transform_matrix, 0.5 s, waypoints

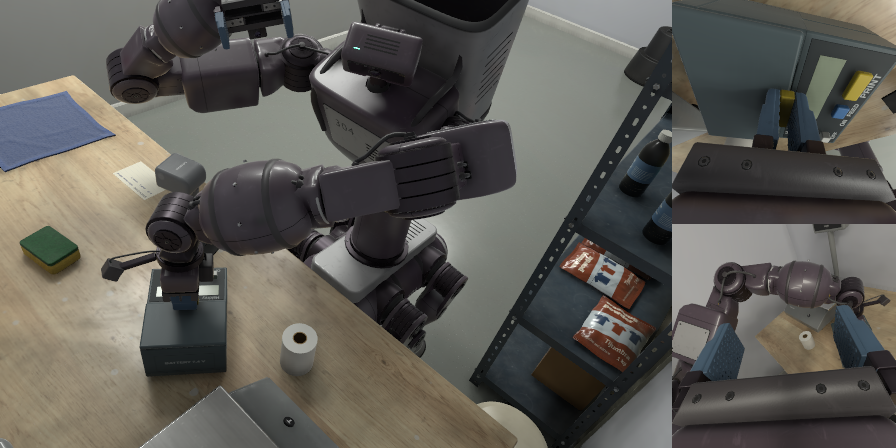R 476 -67 458, 58 81 -7, 78 -58 -23, 94. L 732 67 105, 0 0 -100, -63 -78 0, 13. Camera 1016 553 807, -59 -43 -68, -68 72 13
right matrix: 0.230 0.783 0.578 0.476 -0.080 -0.577 0.813 -0.067 0.970 -0.233 -0.069 0.458; gripper: 0.094
left matrix: 0.777 -0.629 -0.001 0.732 -0.629 -0.777 -0.001 0.067 0.000 0.001 -1.000 0.105; gripper: 0.013

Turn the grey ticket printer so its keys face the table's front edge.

right matrix: 0.230 0.782 0.579 0.476 -0.081 -0.577 0.813 -0.067 0.970 -0.234 -0.070 0.457
left matrix: 0.483 -0.875 -0.004 0.703 -0.875 -0.483 0.005 0.068 -0.007 0.001 -1.000 0.107; gripper: 0.000
